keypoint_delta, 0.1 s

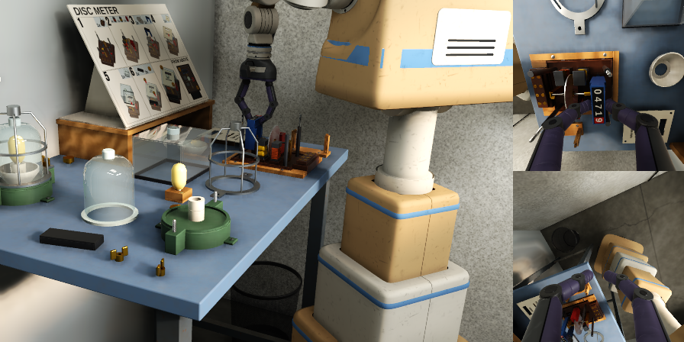R 363 183 1519, 0 100 0, 69 0 -72, 15, tips 0 -16 146, 0 15 147. L 15 306 1360, 0 100 -1, -93 1 37, 15, tips 0 16 145, 0 -15 146. Base. Camera 413, 2 31 95, 100 -5 0

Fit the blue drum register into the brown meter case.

R500500500503500497497500503t500499500i500500500 L499502500514501495487501505t500489496i500516493 B500500500
